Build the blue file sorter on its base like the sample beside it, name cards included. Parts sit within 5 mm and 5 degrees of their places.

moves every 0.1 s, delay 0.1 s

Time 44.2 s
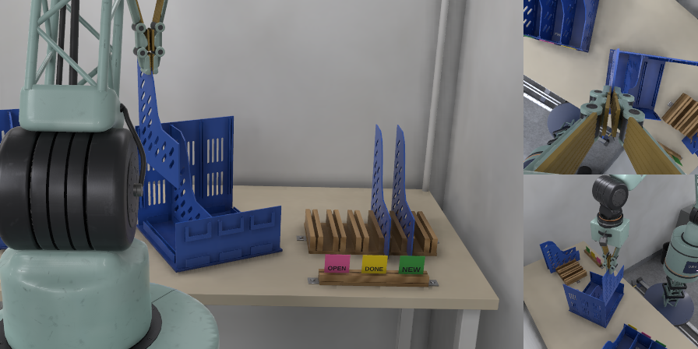C519 R443573634500600499589500546002e445432531

R500529500
R499525500
R499521500
R500521500
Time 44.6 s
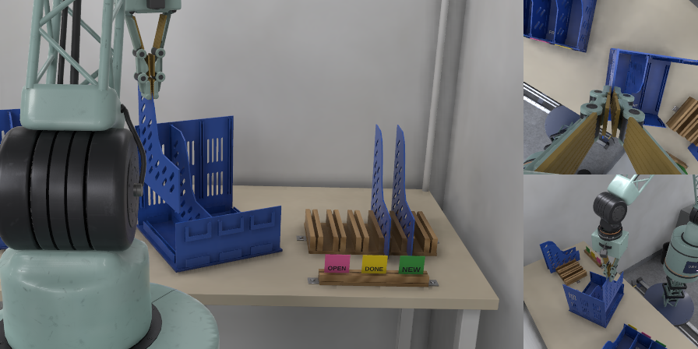C519 R443586634500600499589500546002e445435537

R501522499
R501524499
R500526499
R500527500
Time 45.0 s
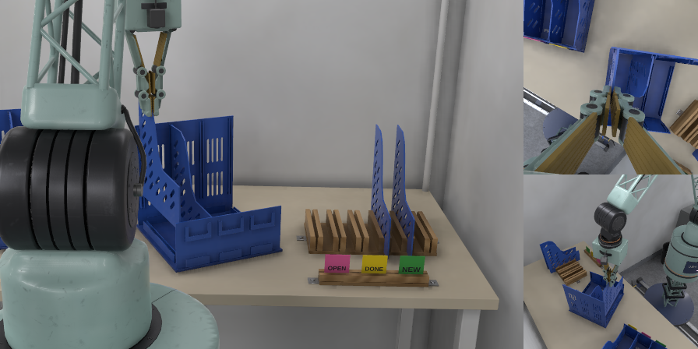C519 R443595634500600500589500546002e445438541

R500527500
R500527500
R500522500
R500517499
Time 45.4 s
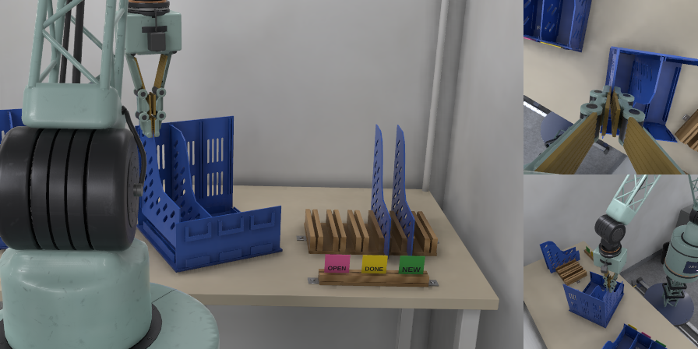C519 R443606634500600499589500546002e445443547

R500515500
R500513500
R500508500
hold
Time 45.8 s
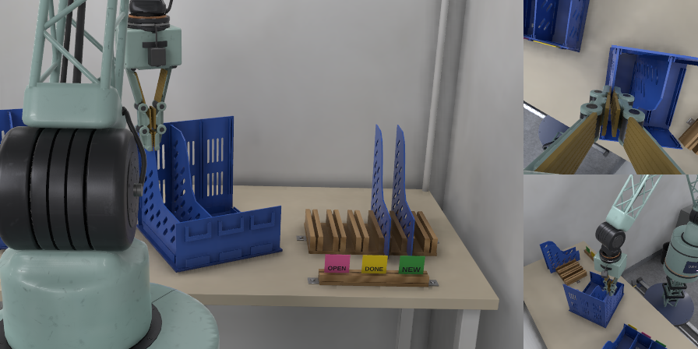C519 R443613634500600500589500546002e445445551

hold
R500502500500500500518
hold
hold
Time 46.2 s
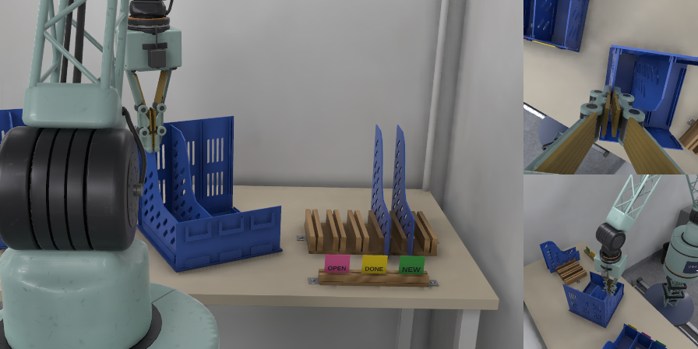C519 R443613634500600500589500546002e445445551

hold
hold
hold
R500498500
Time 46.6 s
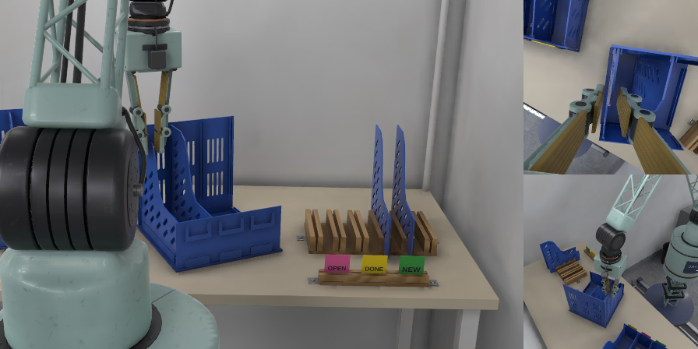C519 R443614634500600500589500546024e445446551

R500490500
R500478500
R500463501
R502453501
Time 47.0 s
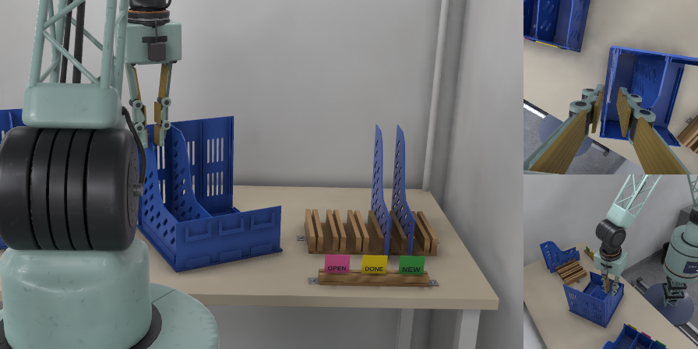C519 R443608634500600500589500546024e445444549

R509454501499501500500
R519463503499502500500
R534479506499504500500
R547492508499505500500
